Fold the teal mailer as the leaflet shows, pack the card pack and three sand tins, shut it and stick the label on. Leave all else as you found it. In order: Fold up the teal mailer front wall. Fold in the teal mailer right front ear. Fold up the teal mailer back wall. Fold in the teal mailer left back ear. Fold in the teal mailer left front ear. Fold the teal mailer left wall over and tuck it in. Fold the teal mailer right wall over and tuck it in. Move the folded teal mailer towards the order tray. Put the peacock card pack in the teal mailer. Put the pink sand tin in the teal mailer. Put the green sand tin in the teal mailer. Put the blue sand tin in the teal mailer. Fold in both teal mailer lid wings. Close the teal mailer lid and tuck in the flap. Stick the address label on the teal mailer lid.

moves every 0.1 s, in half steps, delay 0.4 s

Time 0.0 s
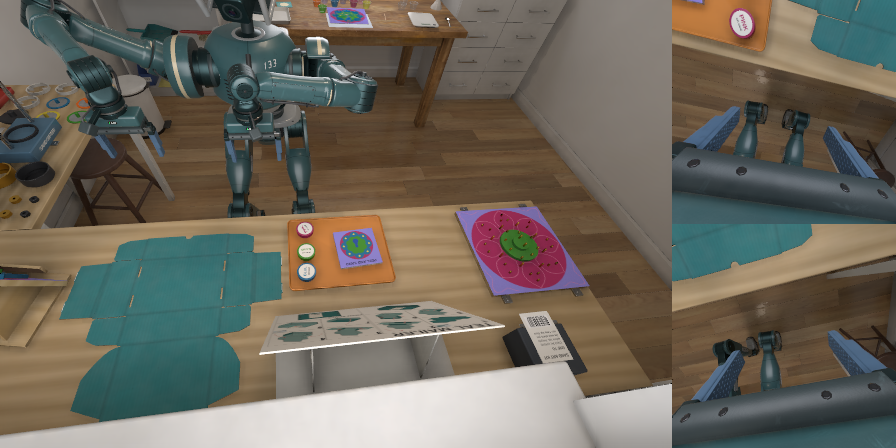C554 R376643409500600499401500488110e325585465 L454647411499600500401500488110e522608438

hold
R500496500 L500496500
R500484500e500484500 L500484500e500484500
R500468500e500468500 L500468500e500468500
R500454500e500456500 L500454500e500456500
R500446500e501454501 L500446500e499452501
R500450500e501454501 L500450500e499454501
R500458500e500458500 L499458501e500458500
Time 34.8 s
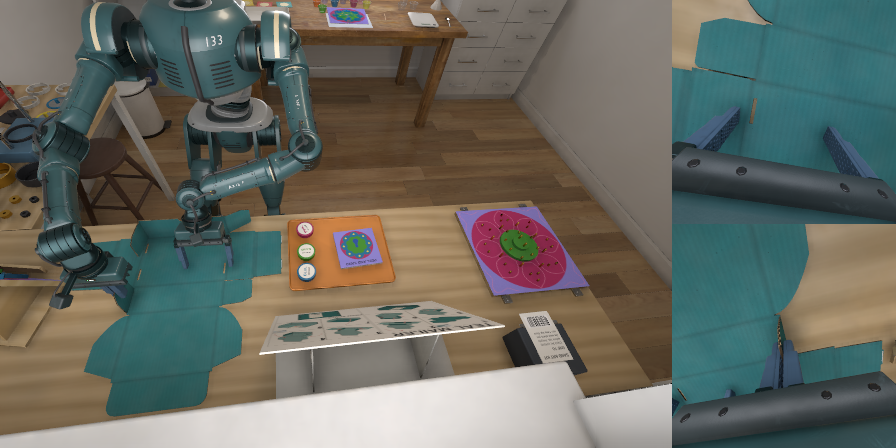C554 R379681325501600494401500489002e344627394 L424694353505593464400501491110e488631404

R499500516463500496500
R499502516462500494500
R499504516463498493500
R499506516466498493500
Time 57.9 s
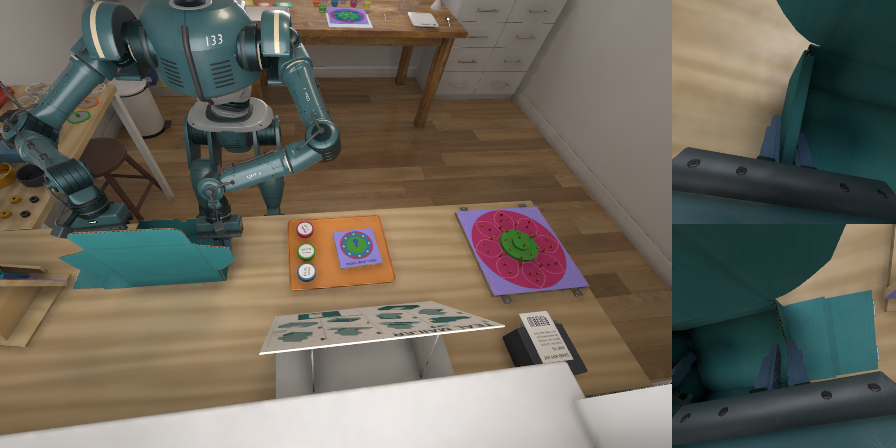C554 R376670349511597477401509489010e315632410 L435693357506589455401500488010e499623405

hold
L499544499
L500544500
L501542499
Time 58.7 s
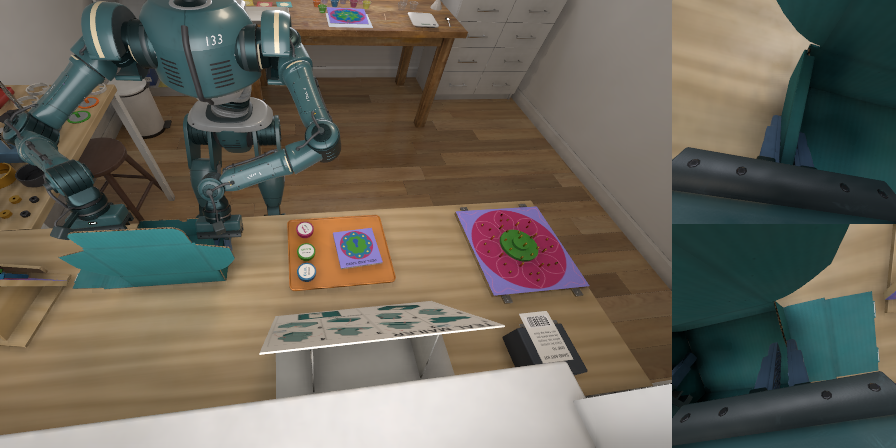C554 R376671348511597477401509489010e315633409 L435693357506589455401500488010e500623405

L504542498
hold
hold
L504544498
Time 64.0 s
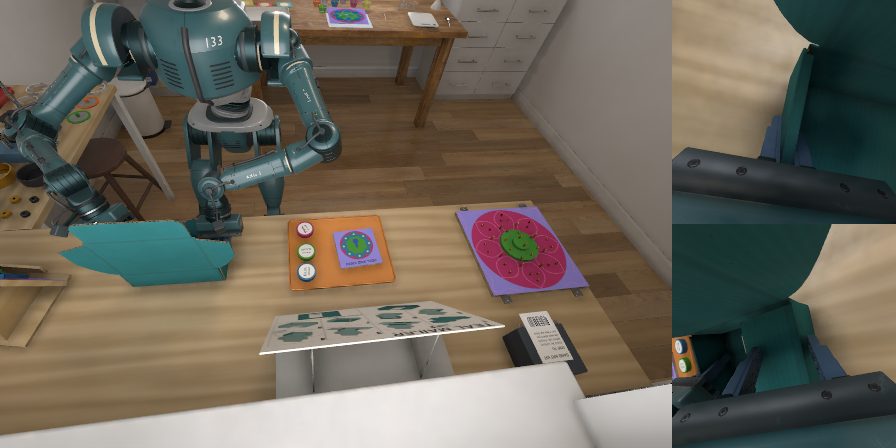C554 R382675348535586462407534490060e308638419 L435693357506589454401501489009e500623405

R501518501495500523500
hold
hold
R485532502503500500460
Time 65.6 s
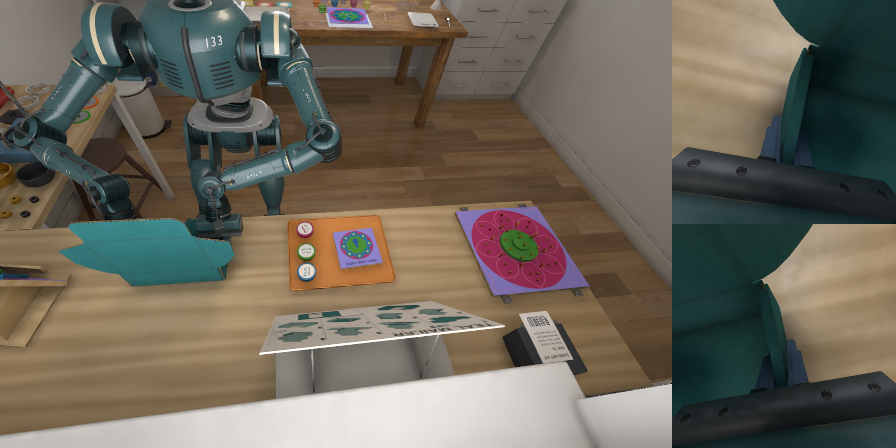C554 R376687348505588453400500490009e312639416 L435692357505589454401500489009e500623405

R500532503500500500508
R500538503
R499536504499500501500
R500538506
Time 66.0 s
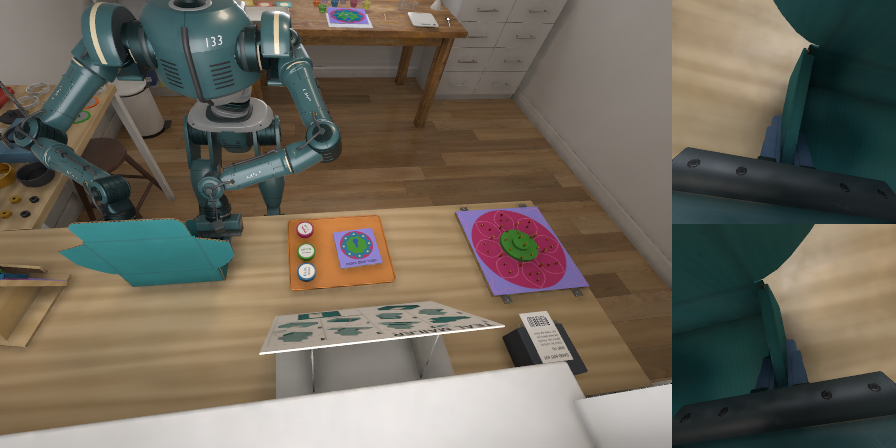C554 R377688348505589454401500489009e312640416 L435692357506589455401501488009e500623405

R499540507
R499542507
R499544507
hold
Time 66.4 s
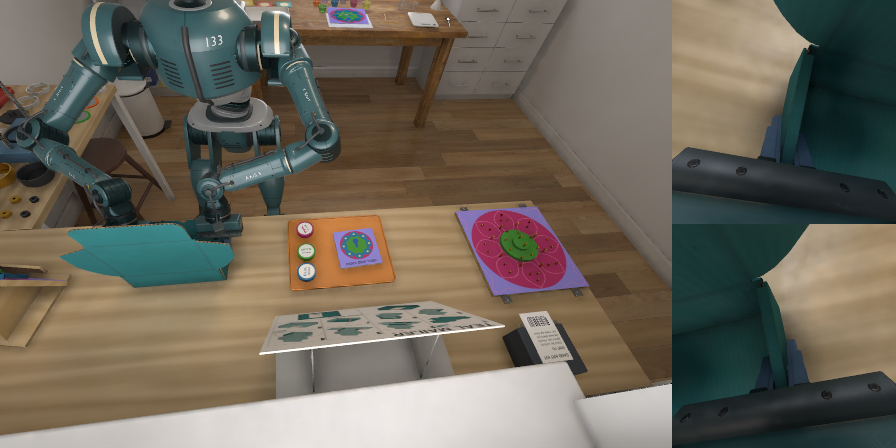C554 R377690347506588454401501489010e313640416 L435693357507590457401502488009e499623404

R499544507
hold
hold
hold
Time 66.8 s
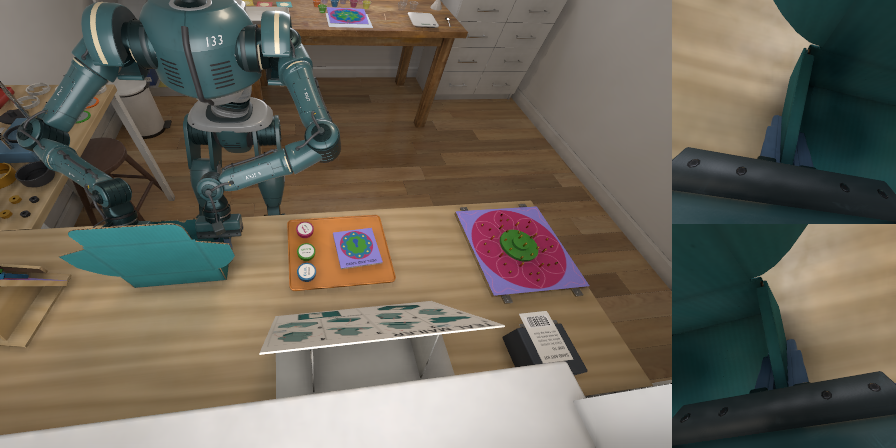C554 R377690347506588454401501489010e313640416 L435693357507590457401502488009e499623404

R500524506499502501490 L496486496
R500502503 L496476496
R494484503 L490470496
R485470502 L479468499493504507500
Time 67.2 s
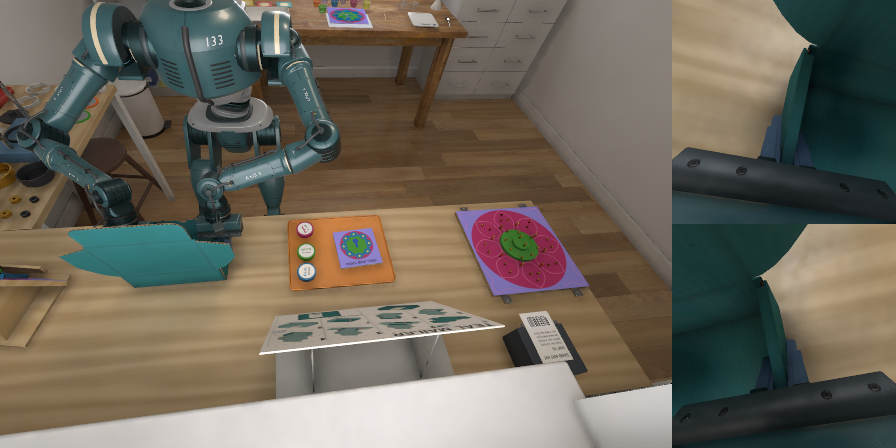C554 R377690347506589454401501489009e313641416 L435693357507590457401502488009e499623404

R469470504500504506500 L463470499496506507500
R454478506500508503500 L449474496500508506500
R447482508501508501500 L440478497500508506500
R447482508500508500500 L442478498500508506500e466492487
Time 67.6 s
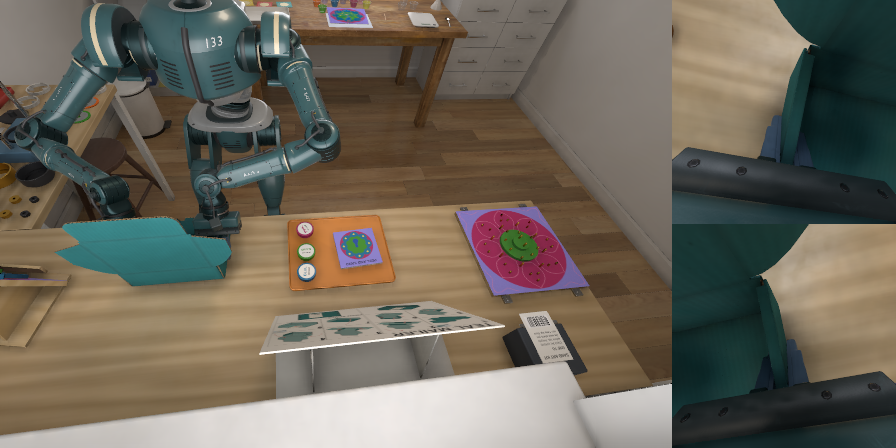C554 R375687348506588453401501490010e311639417 L434688357507588454401502489009e499621404

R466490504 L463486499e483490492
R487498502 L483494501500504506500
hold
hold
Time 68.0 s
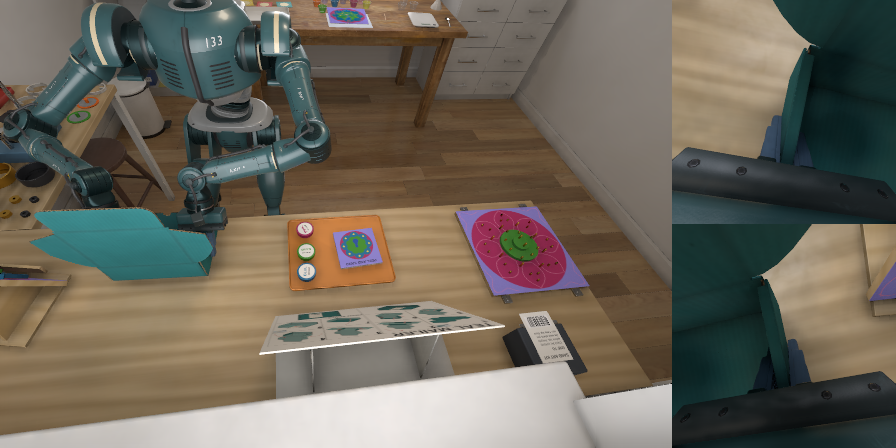C554 R365682349503588453400500494012e304635421 L423684356505588453400502493009e491620401

hold
B500503500
B501508500
R503502500 B501515501
B502520501
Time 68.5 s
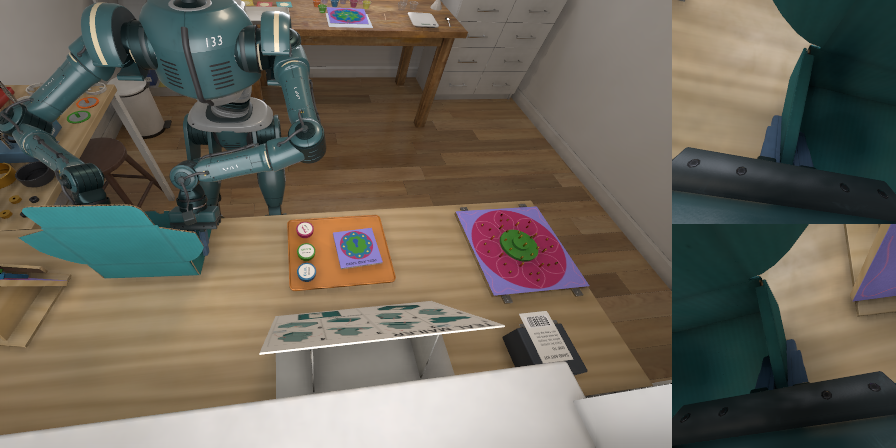C554 R363681350503588453400501495009e302635422 L422683356505588453400502494009e490619400

B502525501
B503529500
B503533501
B503535501
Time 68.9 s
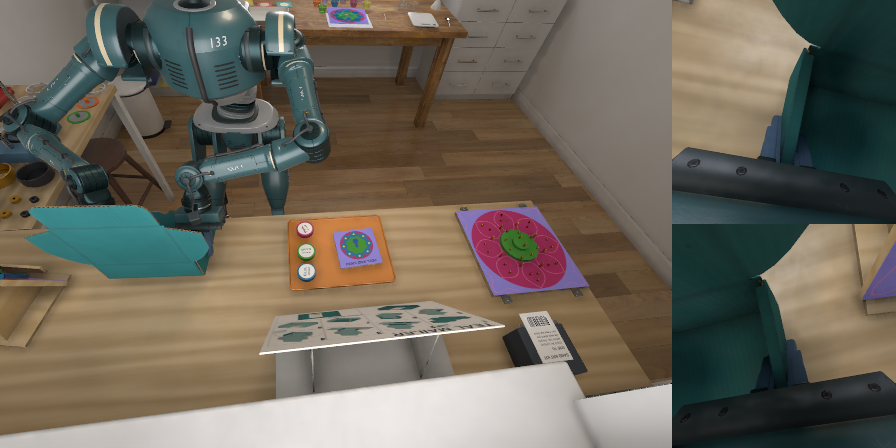C554 R368681349504588453400501495009e308635422 L427683355505588453400502493009e495619400

B503536501
B503537501
B503537501
B503535501
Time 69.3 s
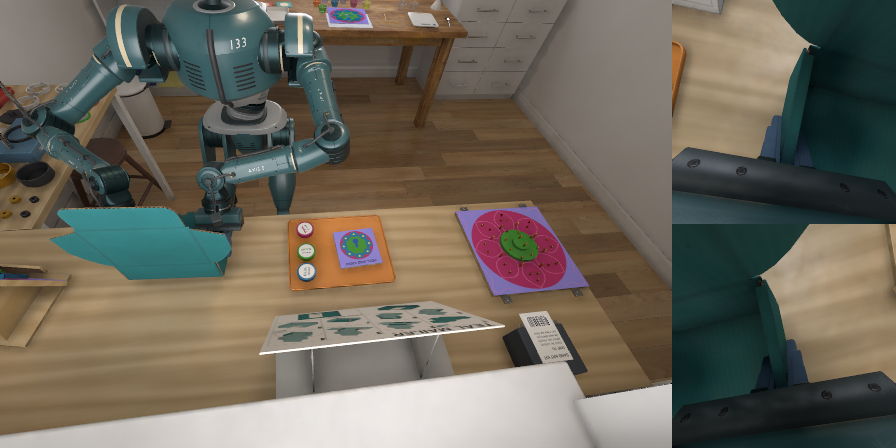C554 R382681349504588453400501495009e321635421 L441683355505588453400502493009e509619400

B503532500
L496498502 B502528500
B502524501
B501519501
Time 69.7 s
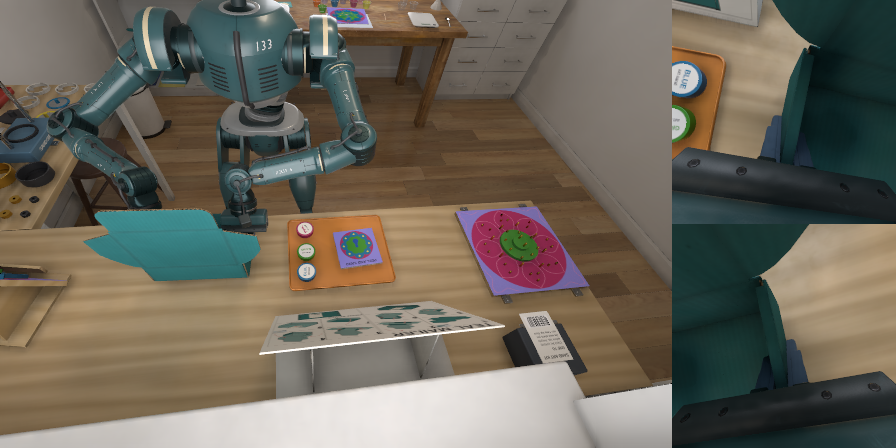C554 R398681348504588453400501494009e337635420 L457683355505588453400502493009e525619399

B501513500
B501507500
hold
hold
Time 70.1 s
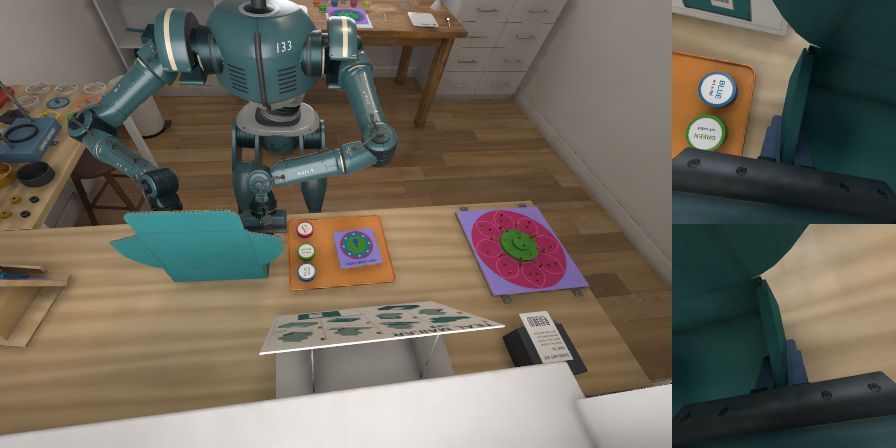C554 R409681348504588453400501494009e348635420 L468683354505588453400502493009e535619399

hold
hold
hold
R501520499 L496514502
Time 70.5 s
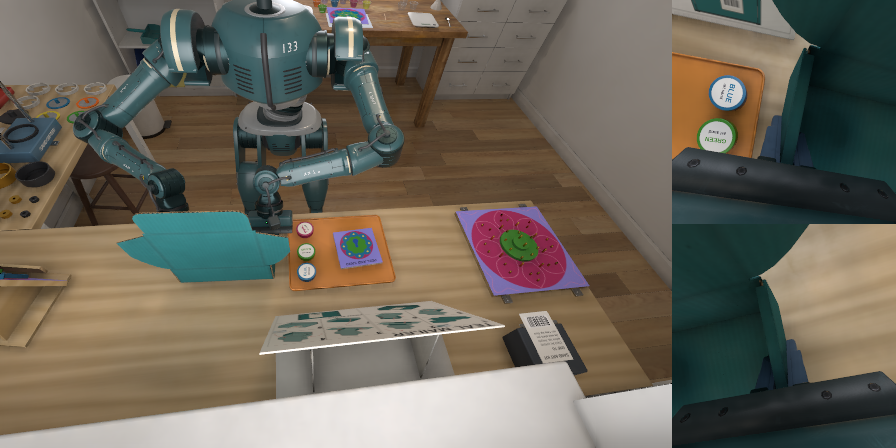C554 R411681348504588453400501494009e349635420 L469683354505588453400502493009e537619399

R501534499 L496530499
R501542499 L496536499
R503536497 L497530500
R501528499 L496522502
R503520500 L496516502
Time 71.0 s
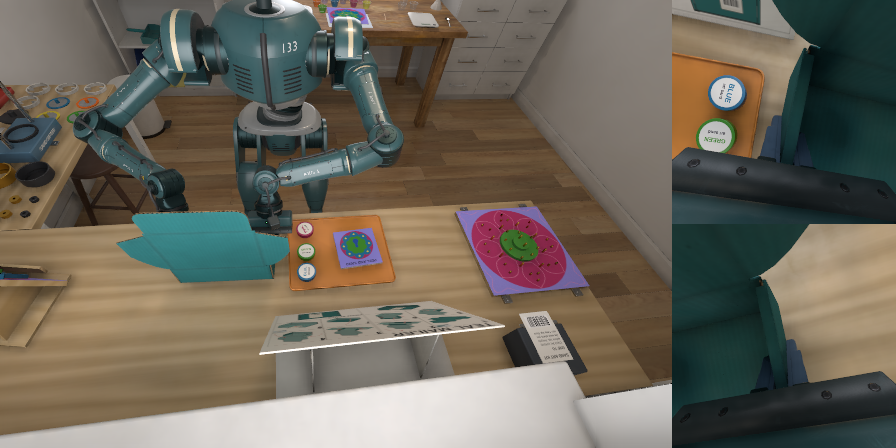C554 R411683348504588453400501494009e350636420 L469685354505588453400502493009e537621400

hold
R503508500
hold
hold
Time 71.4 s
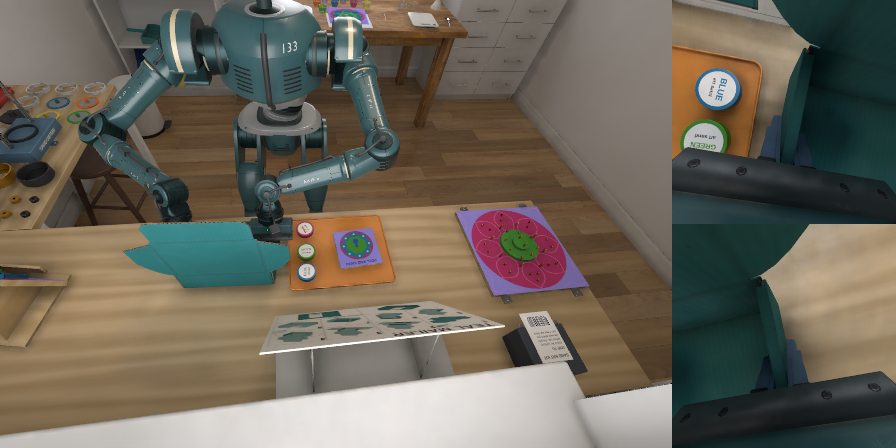C554 R410689347504588453400501494009e351638421 L469691354505588453400502493009e536624400

R503508500499500501510 L496500502499502504528
R503508500499500501509
hold
hold
R500504500
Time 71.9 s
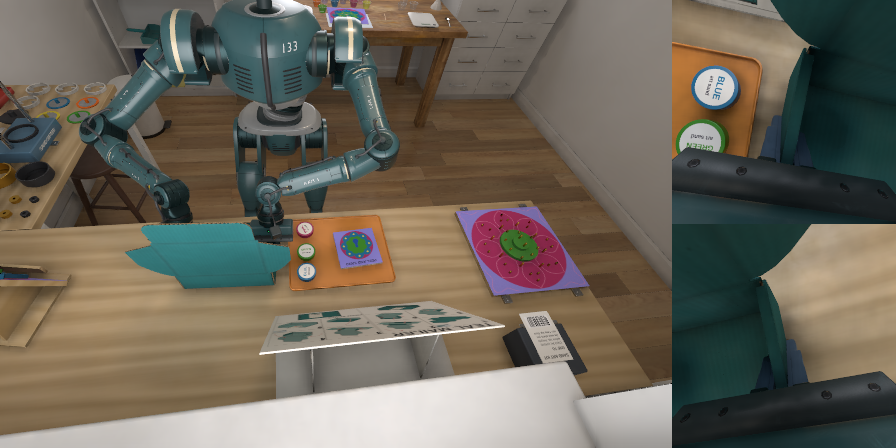C554 R411689347503589454400501494010e351638421 L469692354505589454400501493009e536624400

hold
R500482506 L502480504503500500500
R502444515504500501500 L502442513506500500500e512464492
R505412524510500501500 L506412520510500501500
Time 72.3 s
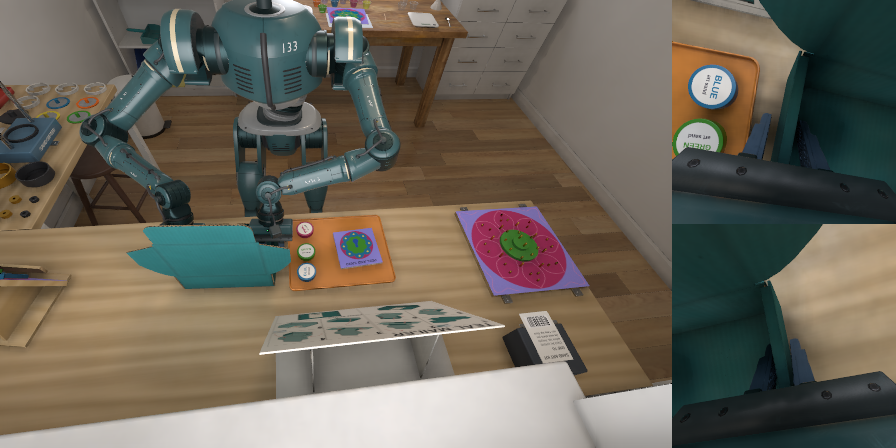C554 R411690347503588453400500494018e351638421 L469692354503588453400500494037e537624401

R513402531516498501500 L515406525516500501500
R530414530518498501500 L529418527520500499500
R555434526520498502500 L551438528521498501500
R580462522517498499500e559496442 L572464525517498502500
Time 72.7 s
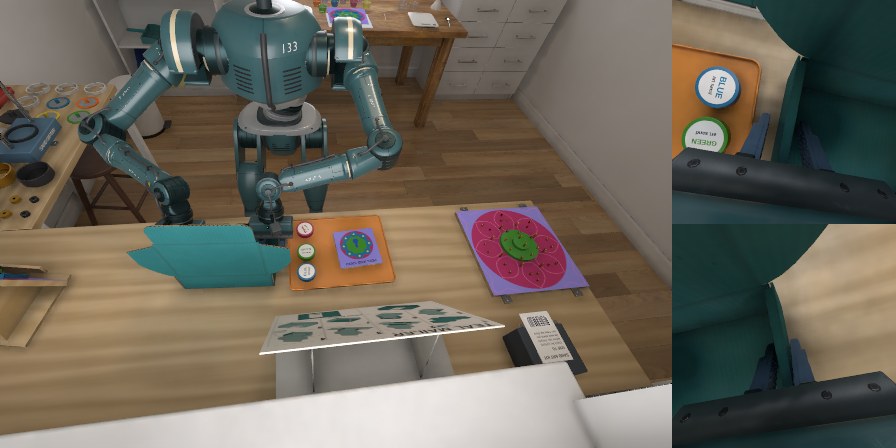C554 R411683349502589455400500494018e350634419 L469684356502590455400499494037e539618400

R597486516510496498500e569506446 L587490521510496501500e575486534
R605502513504496498500e576514453 L593504515504496498500e575490539
R608508510503496497500 L594508513503496500500e574494547
R608508510503496497500 L595510515503496500500
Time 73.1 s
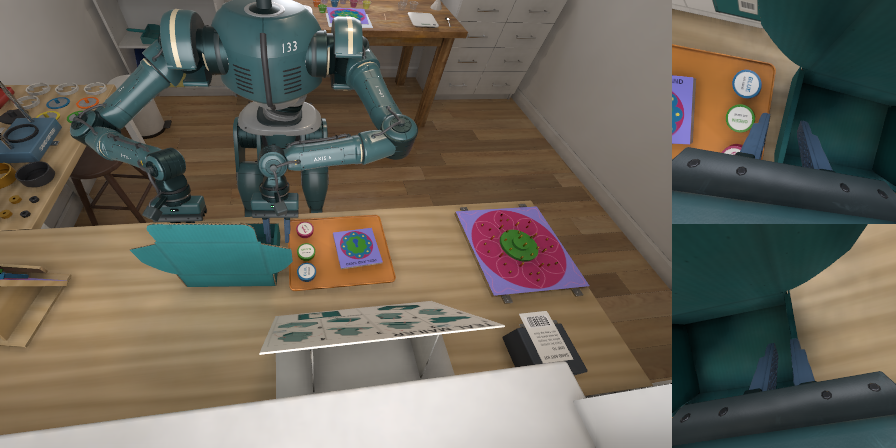C554 R419667356503594467400500492018e357631410 L477668361502595468400499493037e549612402

R608508510503494497500 L595510515503494500500
R608508510 L594510513503494500500
R607508511503496497500 L593510515503496500500
R607506511503496497500 L593510515503496500500
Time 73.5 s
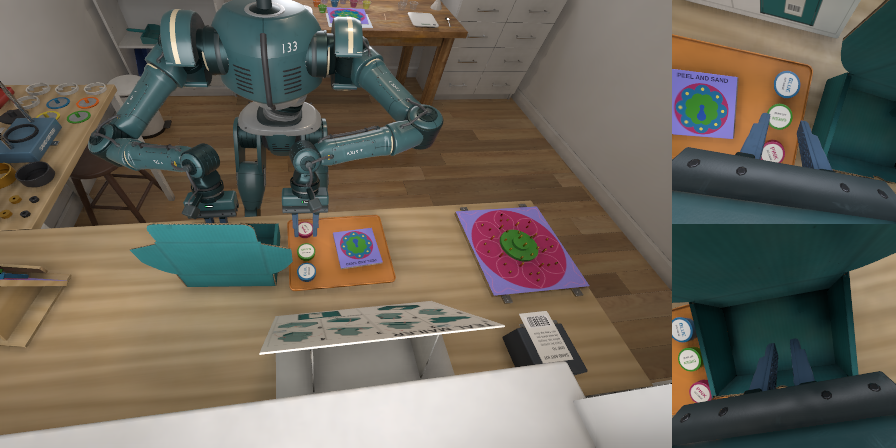C554 R441667358505596471401502490018e374634401 L496669365502596471400499490037e565610412

R607508511503494497500 L594508513503496500500
R608508510501494496500 L594508513503496500500e545484563
R608506510501496496500e589490495 L594508513501496499500
R607506511501496496500e591484499 L594508513501494499500
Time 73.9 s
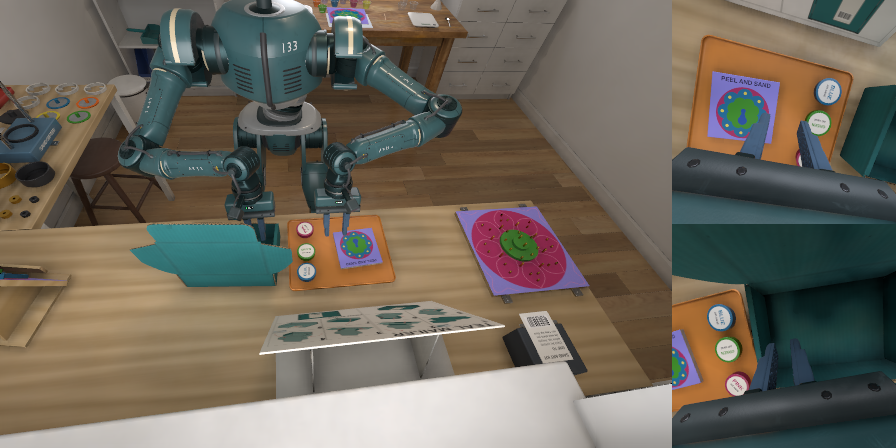C554 R464669360507596474401504487018e393636397 L516671368503596473401499487037e578610425

R608508510503494497500 L595510515503494500500
R598514509 L585516514
R581524509500496497500 L570524510501496501500
R554538506500498497500 L546538507
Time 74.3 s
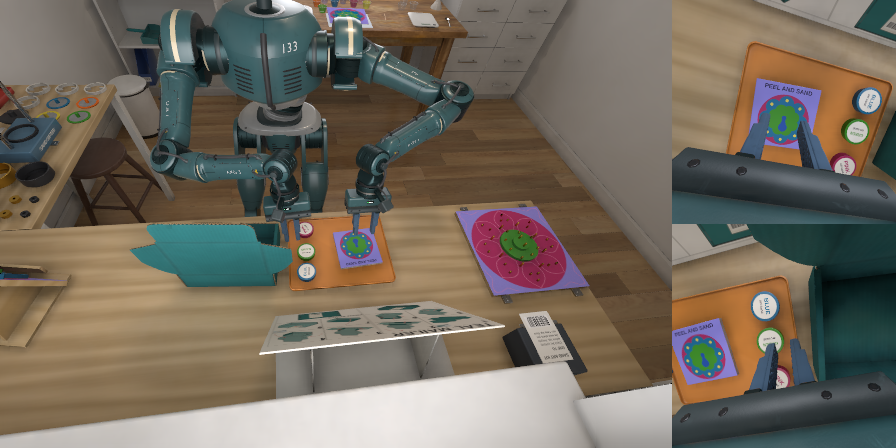C554 R487670363510596476402506484018e413634396 L536672371504597474401500484037e587607439

R526552502 L521552503
R508546500 L506546500
R501524499 L499524499
R500506500
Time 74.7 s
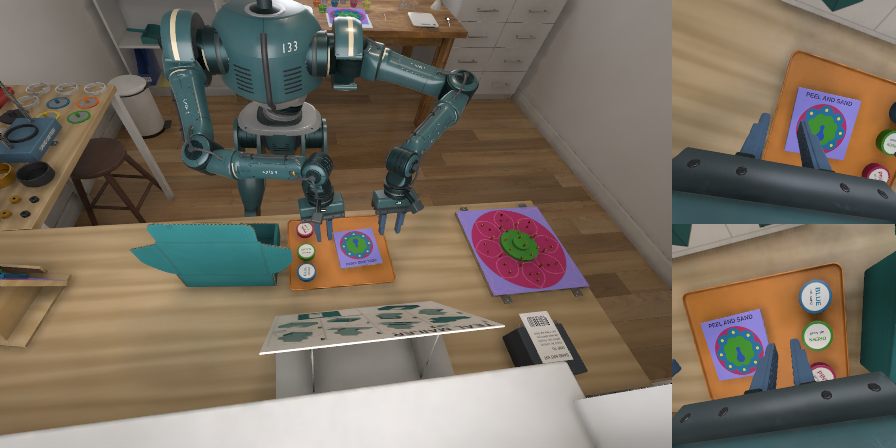C554 R506674365512597477402508481018e429633399 L552677374504597476402499481037e591607448

hold
hold
hold
hold
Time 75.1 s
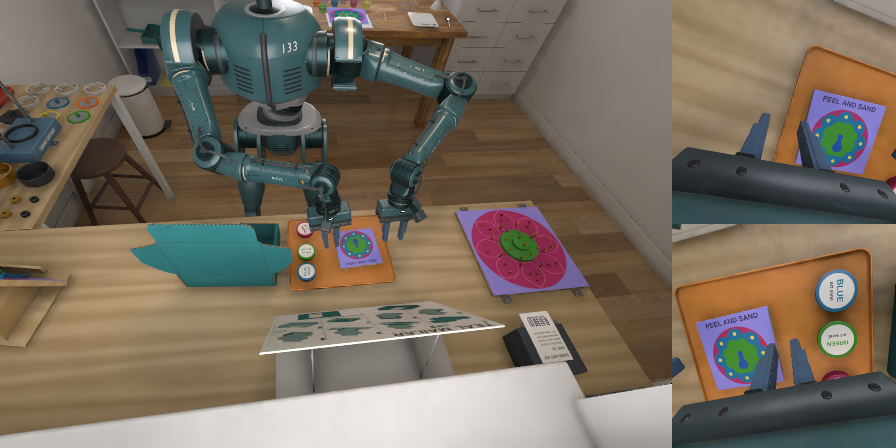C554 R508682365512597477402508481018e430635401 L553684374504597476402499481037e590609447

R497500500 L499498499
hold
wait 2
R501508501501500499482 L501510501
R500516503 L502518504501500499500
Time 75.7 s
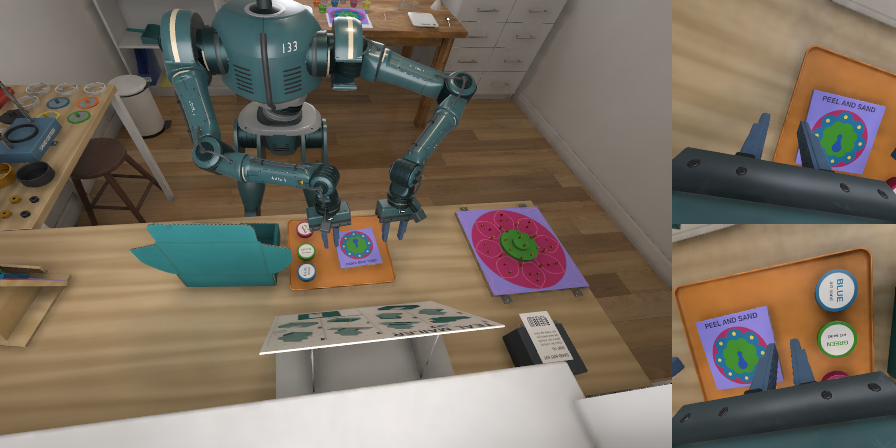C554 R507682365513597477402508481018e429635401 L553684374504597476402499481037e590609447

R500520503 L503524506
R500522503 L503524503
R500524503 L501526501499500499500
R499528501 L500528500
R500528500 L500530503
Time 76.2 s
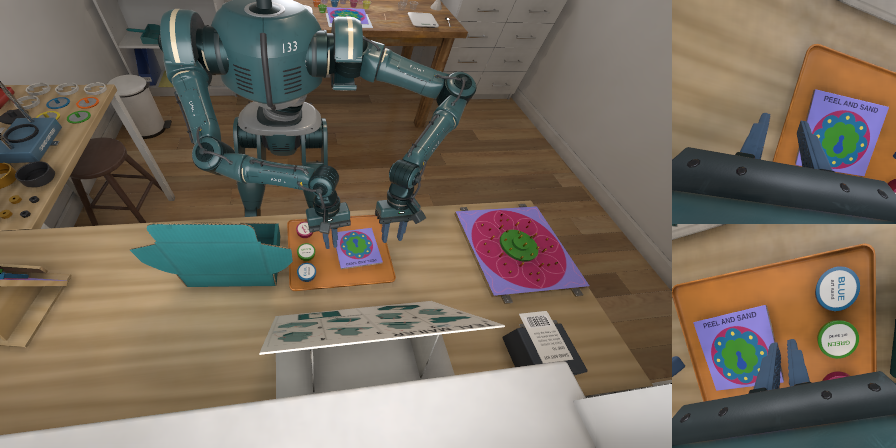C554 R508684365513597478402509481002e429636401 L553686375504597477402500481037e590610447

R500526500 L501526501
R501516501 L500516500
hold
hold
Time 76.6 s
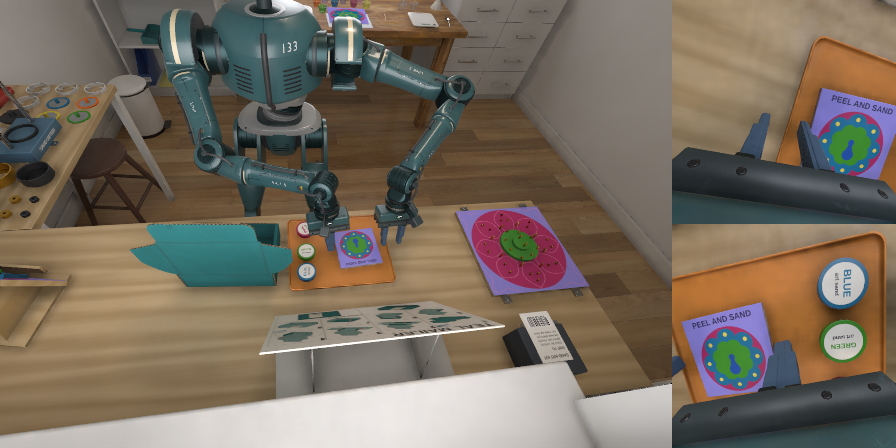C554 R507689365513597478402509481000e430639403 L554692375505597476402501481037e589612446

R506502503 L493504499
R511500502 L489500498
R519498503 L481498497
R519498503 L481498497
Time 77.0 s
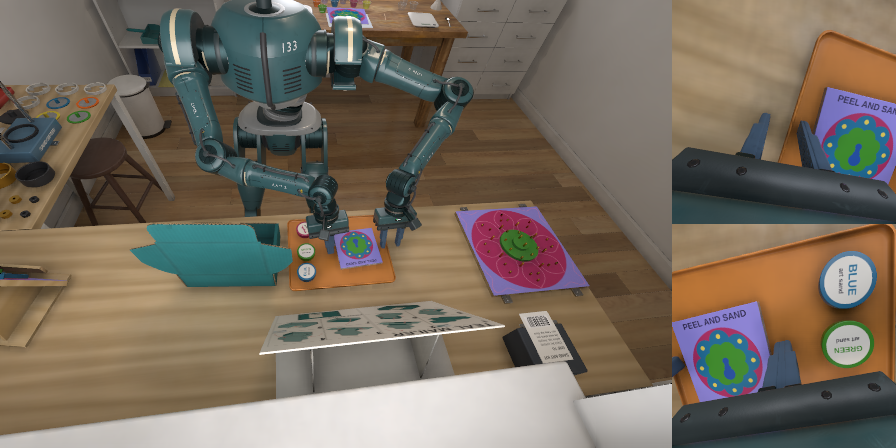C554 R508691365513597477402509481000e430639403 L554694375505597476402500481037e589612446

R514496502 L486498498
R511492502 L489494498
R513472504 L489472498
R512448505e499476486 L487448499500502503500e504478504
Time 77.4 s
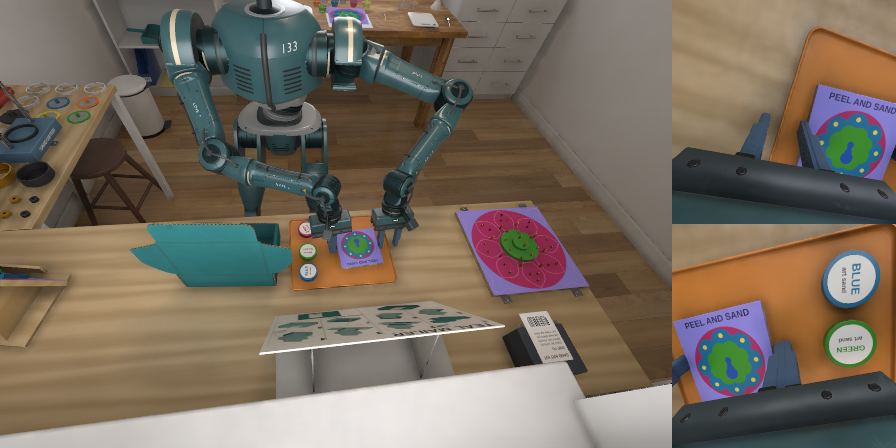C554 R510691366513597478402508481000e433638404 L551693374506597476402501481036e588613444

R512428505 L487430499e506472505
R510420504 L487424499
R506420503 L483424498
R496426502 L473428497499504504500
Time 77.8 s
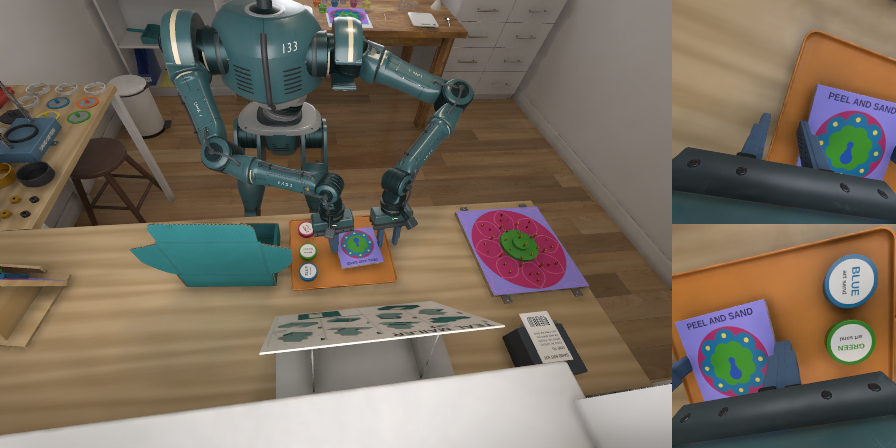C554 R510686366511597478402507481000e433636403 L551688374507597477402502480036e589611444

R474440498501500496500 L452442493
R453458498501502496500 L430458487499506504500
R432478494501504496500 L409478484500508503500
R416492493501504496500 L395490482500508503500
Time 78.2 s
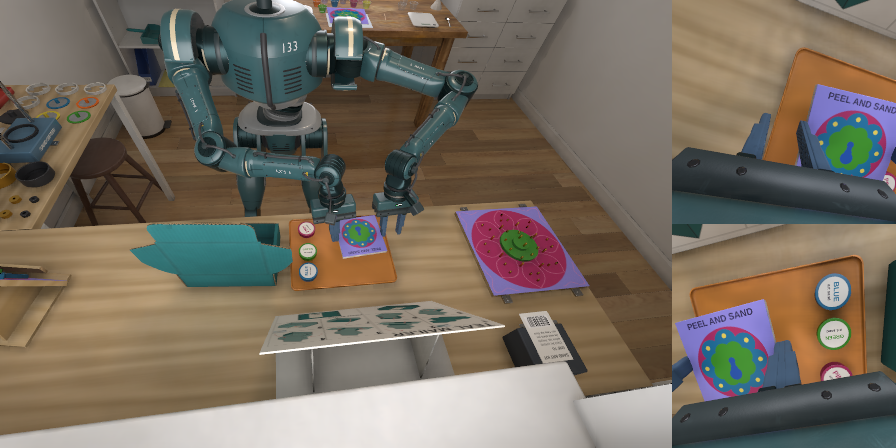C554 R509671366511597477402507481000e432630399 L550673374507597477402502480036e590606446

R410500491501504496500 L387498480499508504500e457508425
R412500492501504496500 L386502482499508504500e449506423
R411500494503504497500 L386502482499508504500e445506424
R409502492501504496500e412510504 L386500482499510504500e439510427
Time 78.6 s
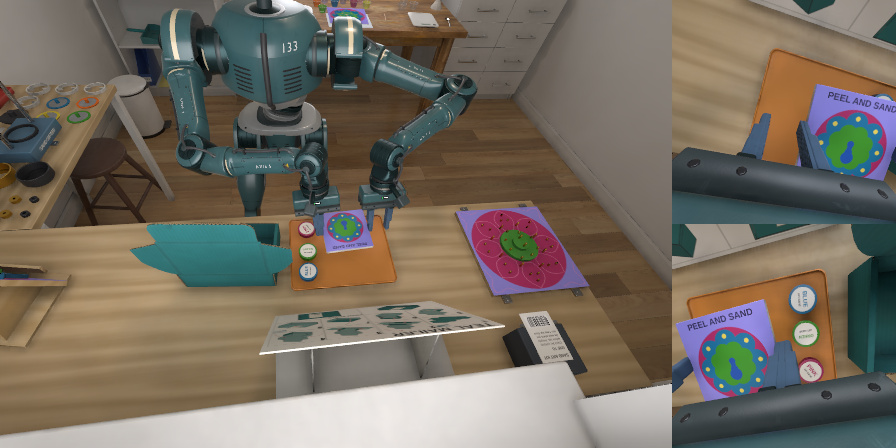C554 R494666364511597477401507485000e418632396 L535668371506597477401503483035e585607435

R410502491501504496500 L386500482e436510433
R410500491501504496500 L386500482500508506500e427512435
R412500492501504496500 L386502482500510506500e423512439
R410500491501504496500 L386500482e424506446
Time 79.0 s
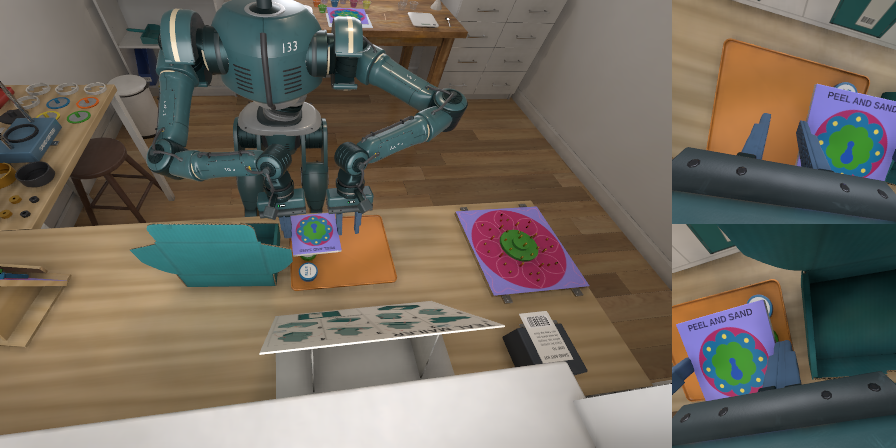C554 R473667361510597477401507489000e399636396 L514669367506597477401503487035e574609419

R412502492500504497500 L386500485497508506500
R410500491500504497500 L386500485499510504500
R410502491501504496500 L386502485499510504500
R417500489501504496500 L392500485499508504500
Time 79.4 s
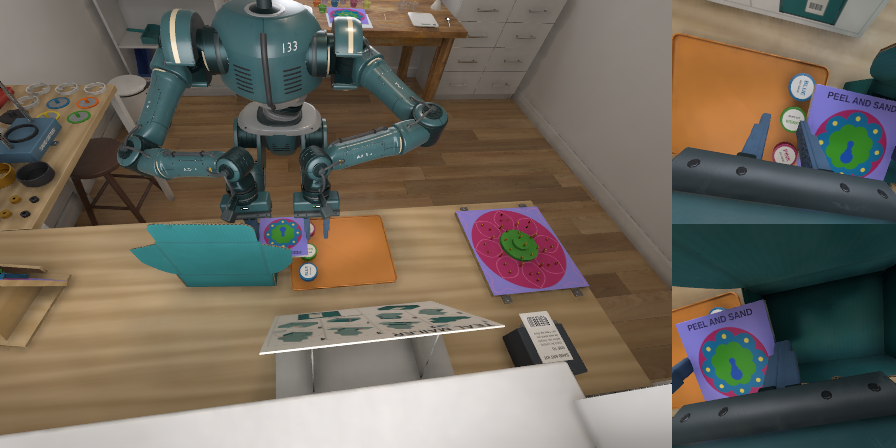C554 R452667359509597477401508493000e381636399 L493670363505597477400503491035e558610407

R452500496 L426498492
R489498500 L463498499
L485498502499504507500
hold
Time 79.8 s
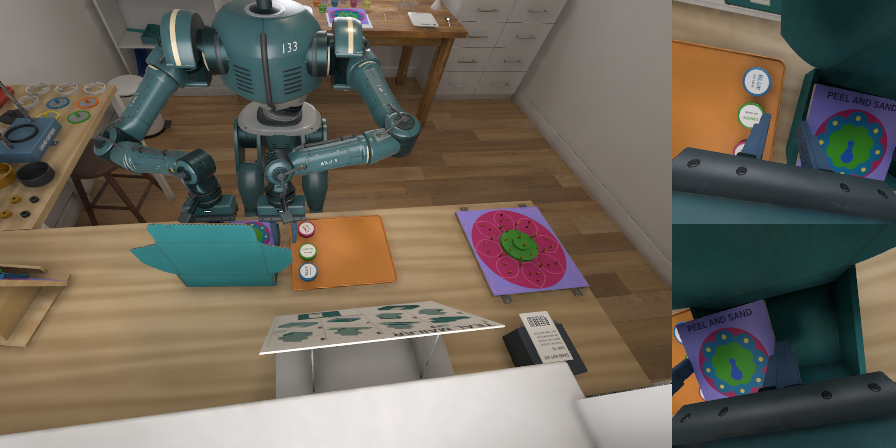C554 R431668356508597476400507497000e365635406 L473670359504597476400503495035e540612399

hold
R510516498 L485516502
R508536497 L483538501e492514500
R508552500 L482554502
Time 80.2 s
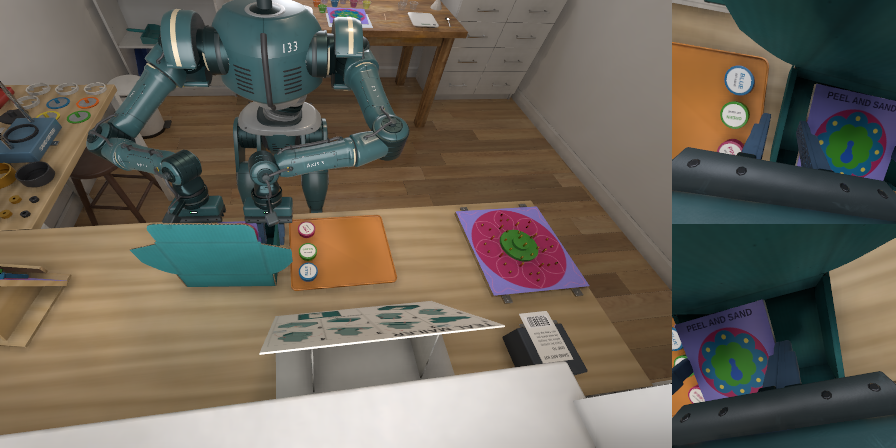C554 R429668356508597476400507497000e363635408 L470670358503597476400502495035e538612398

R510558501 L485558502
R511558502 L486558503
R513552501 L487552502
R511544502 L486544503
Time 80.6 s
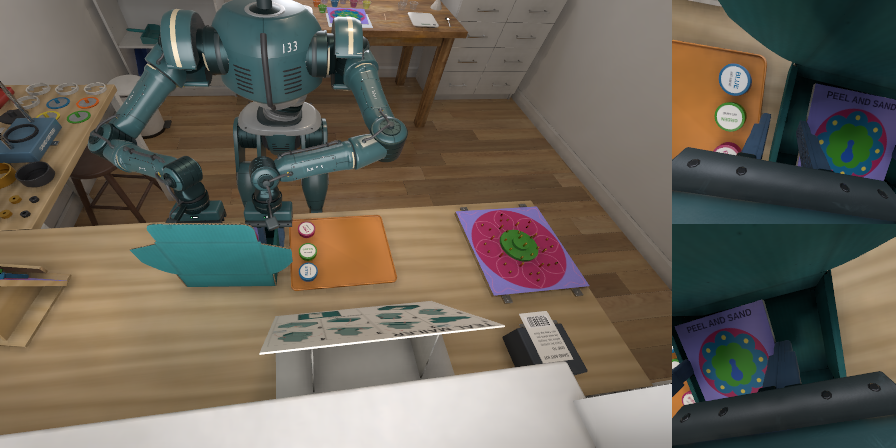C554 R428675355508597476400507497000e363637409 L470677358503597476400502495035e537615398

R513536504 L487536502
R513530504 L487528502
R513522501 L487522502
R513512501 L486512503
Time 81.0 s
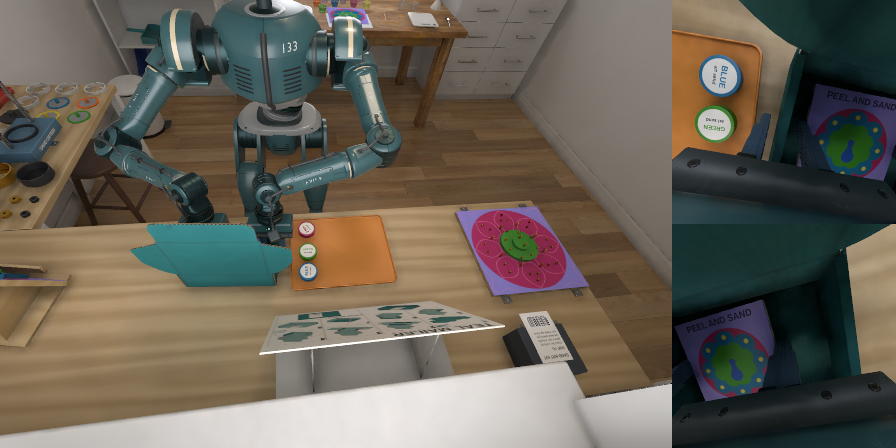C554 R428686355508597477400507497000e363641412 L470689358503597476400502496035e535621399

hold
hold
R504498501 L494498503
R497494500 L503494503
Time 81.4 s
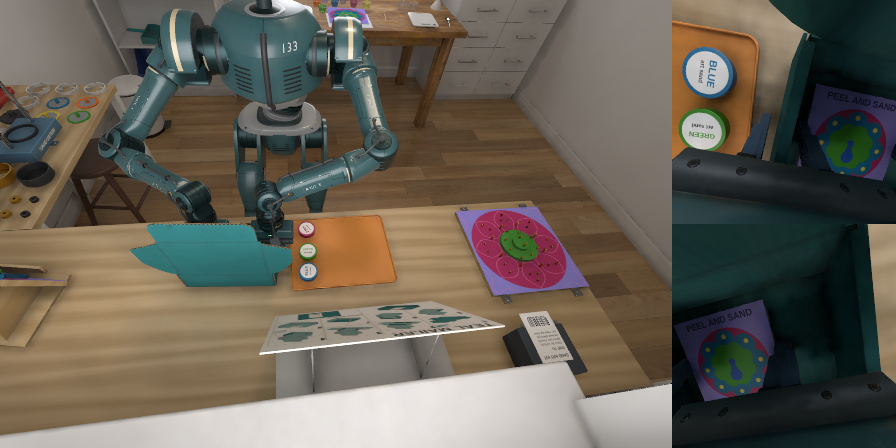C554 R428691355508597476400507497000e363643413 L470694358503597476400502496035e535624400

R493478499 L509476502e515482498
R490456499 L510456501
R493434499e487472488 L507436501
R497422500e489468482 L504422501
